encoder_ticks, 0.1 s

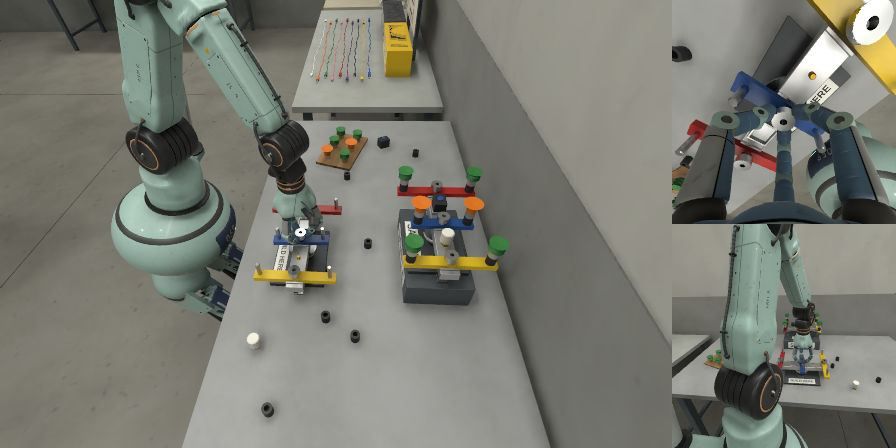R joints 22 6 132 7 33 146, 300 -124 101, 1 0 -100, -99 -12 -1, 21, tips 0 -18 146, 16 9 146, -15 9 146. Torso joints 246. Base. Camera 451 -675 723, -8 68 -73, 100 8 -3
2296,2117,3553,2128,2419,3704,21,0,-18,146,16,9,146,-15,9,146,246,0,0,2048

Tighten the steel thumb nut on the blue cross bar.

2293,2116,3552,2123,2420,3905,6,0,-15,145,13,7,145,-12,7,145,246,0,0,2048
